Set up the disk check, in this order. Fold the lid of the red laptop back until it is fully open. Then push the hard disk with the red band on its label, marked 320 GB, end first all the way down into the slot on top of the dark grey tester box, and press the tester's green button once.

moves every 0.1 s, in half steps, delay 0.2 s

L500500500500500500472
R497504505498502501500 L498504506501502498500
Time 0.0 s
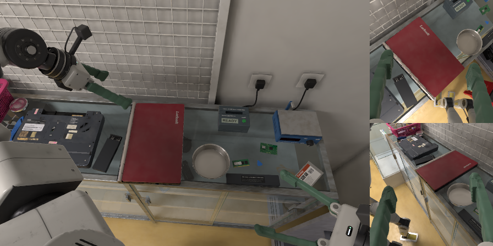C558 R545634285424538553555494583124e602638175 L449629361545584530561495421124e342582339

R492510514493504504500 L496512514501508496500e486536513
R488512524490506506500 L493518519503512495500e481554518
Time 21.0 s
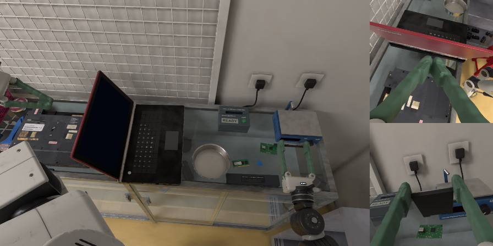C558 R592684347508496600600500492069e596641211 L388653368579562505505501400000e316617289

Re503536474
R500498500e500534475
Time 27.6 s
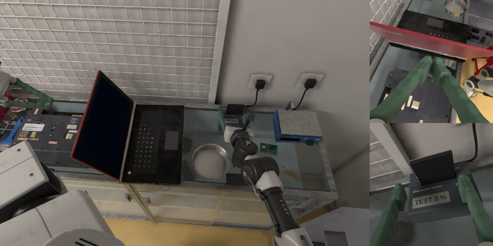C558 R547704389502546589599511492090e567657247 L388653367579562505505501400000e316617289

hold
R498474485
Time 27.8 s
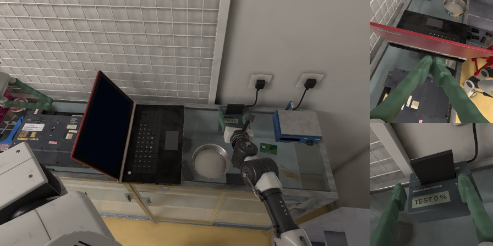C558 R547704389502545589599510492090e567657247 L388653367579562505505501400000e316617289

R496434466 L502500501
R498414446
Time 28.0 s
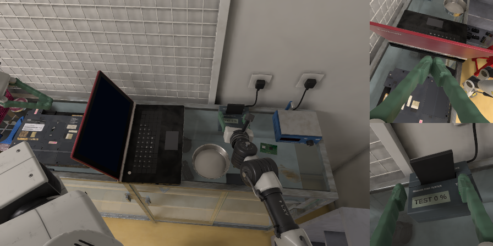C558 R546703388502546589599510492090e569656246 L388653368579562504505500400000e316617289

R495424424
R493432416
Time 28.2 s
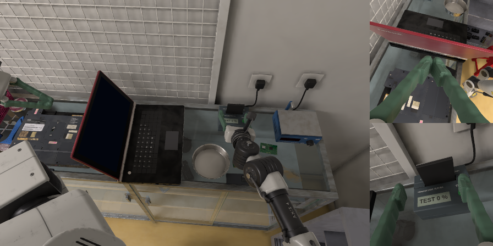C558 R546694383502546589599511492090e574653242 L388653368579562504505500400000e316617289

R494440420
R497464450e529478468
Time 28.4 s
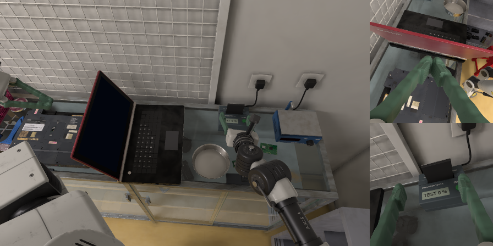C558 R545686373502546589599511492090e580650236 L388653367579562505505501400000e316617289

hold
hold
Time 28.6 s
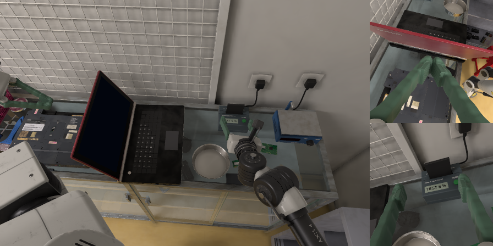C558 R545682367502546589599511492090e584648232 L388653367579562505505501400000e316617289

hold
hold
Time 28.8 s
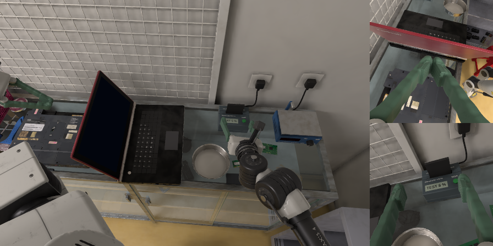C558 R545682367502546589599511492090e584647232 L388653367579562504505501400000e316617289

hold
hold
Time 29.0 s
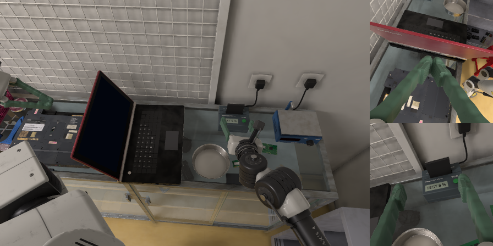C558 R545682367502546589599511492090e584647232 L388653368579562504505501400000e316617289

R500500500
hold
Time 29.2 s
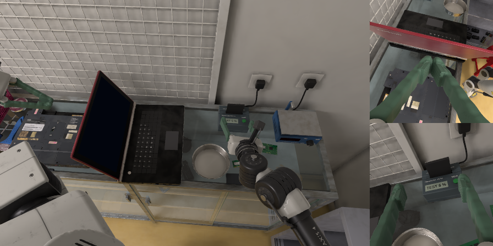C558 R545682367502546589599511492090e584647232 L388653367579562505505501400000e316617289

hold
hold
hold
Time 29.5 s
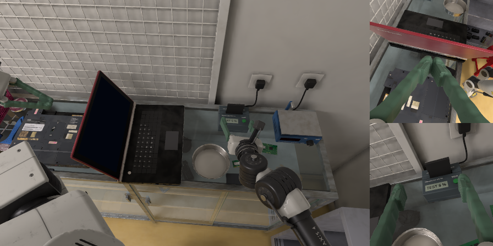C558 R545682367502546589599511492090e584647232 L388653368579562505505501400000e316617289

hold
hold
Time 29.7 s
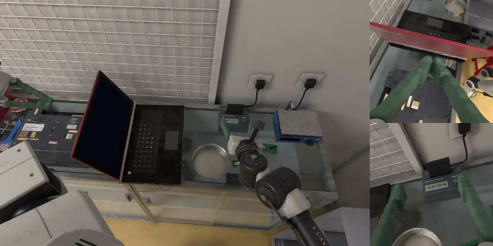C558 R545682367502546589599511492090e584647232 L388653367579562505505501400000e316617289

hold
hold
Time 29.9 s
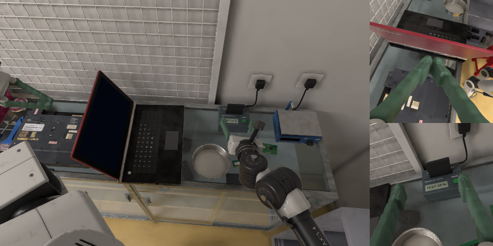C558 R545682367502546589599511492090e584647232 L388653367579562505505501400000e316617289

hold
hold
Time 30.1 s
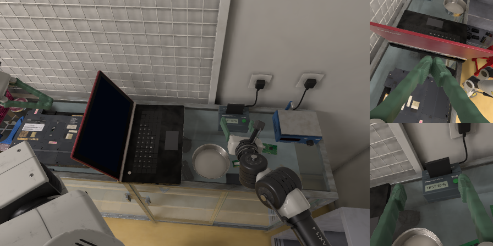C558 R545682367502546589599511492090e584647232 L388653367579562505505501400000e316617289

done
